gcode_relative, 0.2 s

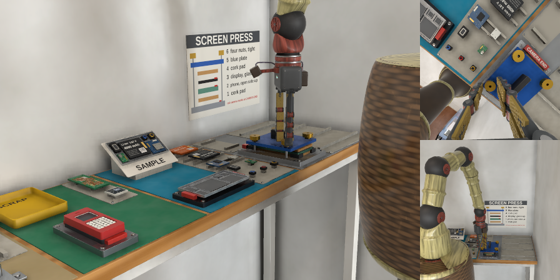R 473 -191 69, 0 -1 -100, 65 -76 1, 35. Base. Camera -94 852 366, 60 -76 -25, -79 -61 -2

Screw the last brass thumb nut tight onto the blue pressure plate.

G91 G1 X-0.1 Y-0.3 Z0.4 A-0.4 B0.2 C23.9 S35.2
